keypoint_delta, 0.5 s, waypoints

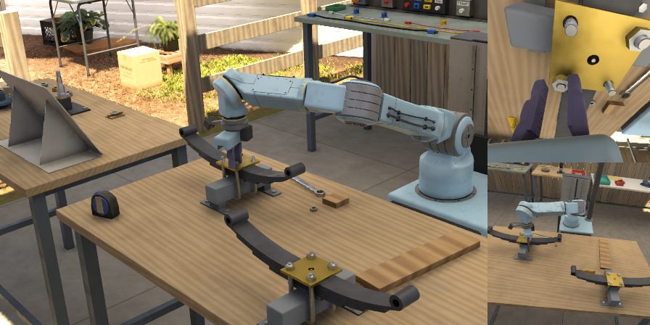R -65 696 1762, 0 100 0, 47 0 88, 25. Camera 824, -3 37 93, 100 7 0

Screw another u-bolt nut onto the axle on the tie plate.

R495501503532500495471500504
